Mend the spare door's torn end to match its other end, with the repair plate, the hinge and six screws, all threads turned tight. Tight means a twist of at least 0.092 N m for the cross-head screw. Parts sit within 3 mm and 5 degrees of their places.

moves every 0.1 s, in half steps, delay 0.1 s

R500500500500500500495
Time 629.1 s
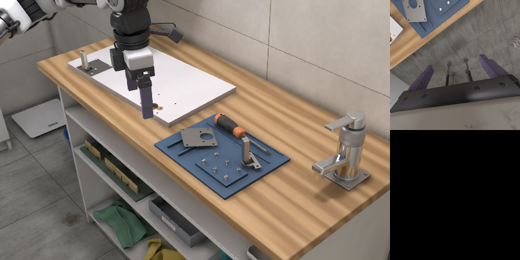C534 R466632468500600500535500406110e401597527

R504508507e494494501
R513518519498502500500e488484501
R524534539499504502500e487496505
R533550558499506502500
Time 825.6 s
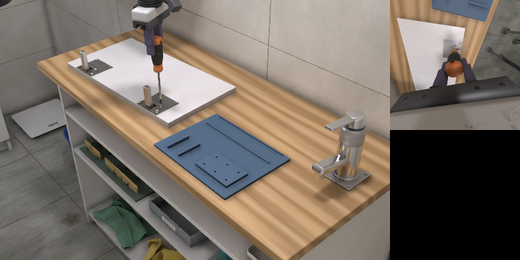C534 R467643551500600499463500407031e379588531

R497502503500452500500
R498506500500484500500
R500508500500498500500
R500510500500502500500
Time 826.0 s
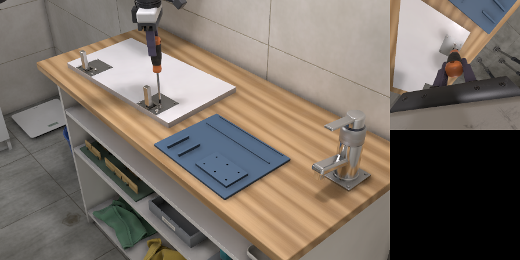C534 R466644552500600500492500400031e378586530

R500506500500516500500
R500502502500532500500
R500502502500540500500
R502502501500544500500
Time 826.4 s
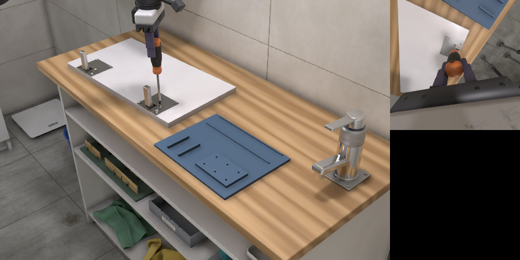C534 R466645552500600499472499404031e378588531

R502502501500568500500
R502502501500596500500
R504502501500610500500
R504502501500610500500
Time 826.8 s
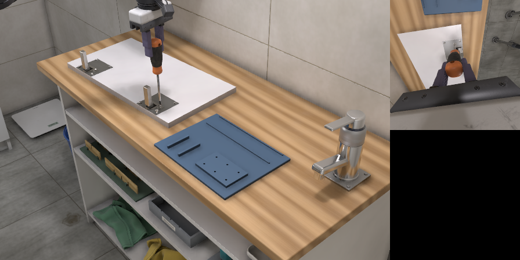C534 R467645552500600500420500440031e379591532

R504502501500610500500
R504502499500612498500
R503502497500612498500
R503502497500610500500
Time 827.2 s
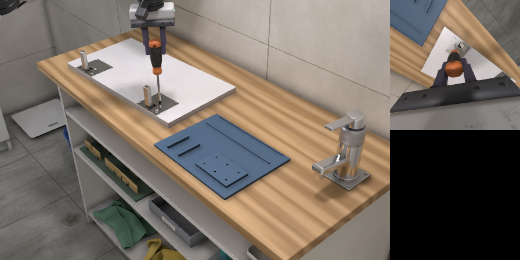C534 R468645552500600500402500518031e380595533

R503502497500610500500
R503502497500610500500
R501502496498610500500
R501502496500612500500
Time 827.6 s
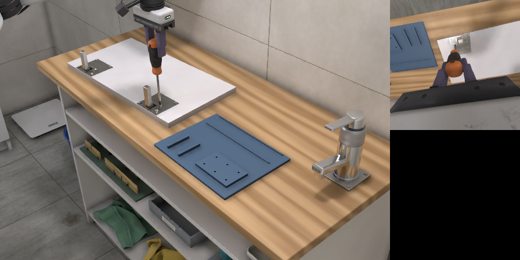C534 R468645552500600500447500584031e380598534

R499502496500612500500
R499502496498610500500
R499502496498610500500
R497502497500610500500
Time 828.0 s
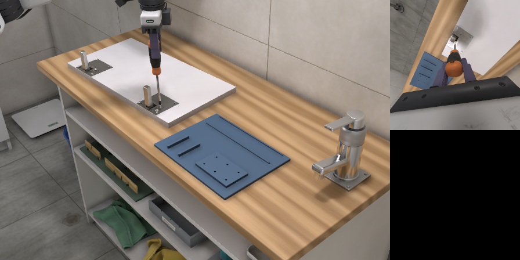C534 R468645551500600500516500599031e380600534

R497502497500612500500
R495502497500612500500
R496502499500610500500
R496502499500610500500
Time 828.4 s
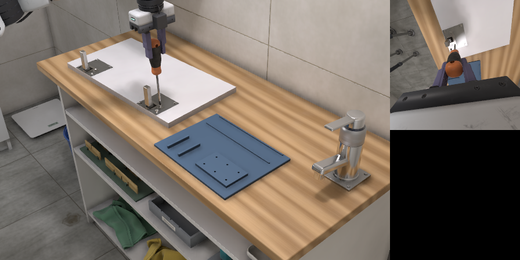C534 R467645550501600500589499546031e379603535

R496502501500610500500
R496502501500612500500
R499502502500612500500
R499502502500610502500e502516501
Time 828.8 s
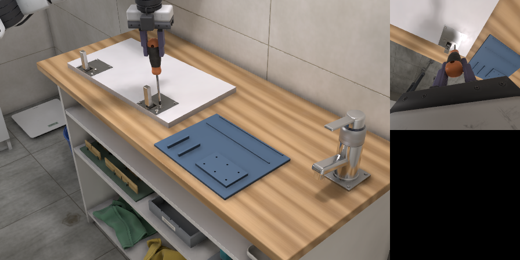C534 R466645551501600500597499475031e378604536

R499502502500610500500
R499502502500604500500
R499502502500566500500
hold
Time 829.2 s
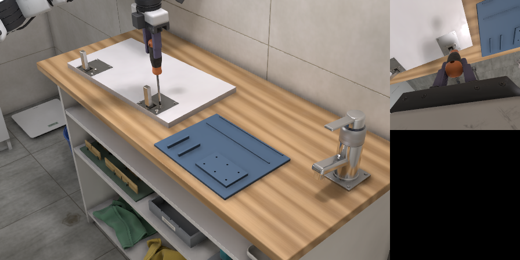C534 R466645551500600500552500415031e379607536

hold
R500502500500500500500
hold
R502496500500494500500
R502492500500482500500
